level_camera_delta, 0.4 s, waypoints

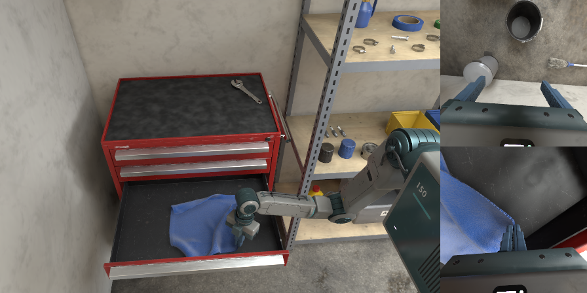R 66 1075 651, -10 98 -14, 81 0 -58, 2. L -116 908 89, 0 100 0, 8 0 -100, 110. Camera 1779, 0 68 74, 100 0 0

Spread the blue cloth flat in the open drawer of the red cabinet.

R534518483499500500498 L499500500500500500500
